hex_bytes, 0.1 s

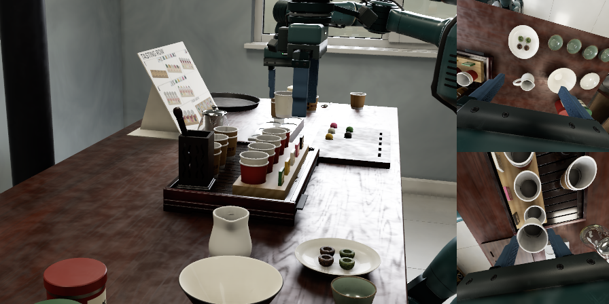R 154 274 1527, 1 100 0, -97 1 26, 58. L 124 175 911, 0 100 0, -26 0 -97, 110. Base. Camera 476, 1 27 96, 100 -2 0

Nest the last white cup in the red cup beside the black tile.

81A8118568008008007B7800800800800800800000800800800
